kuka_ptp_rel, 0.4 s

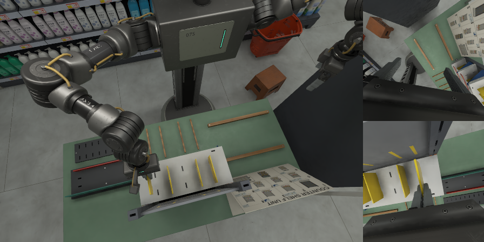R joints 121 42 -118 101 -69 8 -32, 587 -332 407, 28 1 -96, 0 -100 -1, 3. L joints 158 50 -135 126 -78 38 -161, 381 381 507, 0 0 -100, 71 -70 0, 110. Torso joints 823. Base. Camera 667 -220 1109, -35 8 -93, 23 97 -1

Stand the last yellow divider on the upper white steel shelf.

R: PTP_REL {A1 -3.41, A2 -1.96, A3 -0.37, A4 -1.47, A5 2.04, A6 -2.28, A7 0.71}
R: GRIP(0.1)
L: PTP_REL {A1 0.06, A2 0.38, A3 -0.23, A4 0.00, A5 -0.14, A6 -0.21, A7 -0.37}
